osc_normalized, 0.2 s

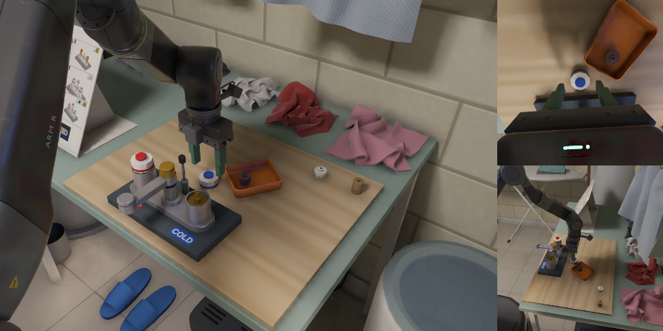R 598 253 66, 0 0 -100, 7 -100 0, 60. Base. Camera 119 -284 619, 59 52 -61, 66 -75 1

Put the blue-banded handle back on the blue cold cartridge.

[0.000, 0.000, -0.054, 0.000, 0.000, 0.000, -0.10, 0.000, 0.000, 0.000]
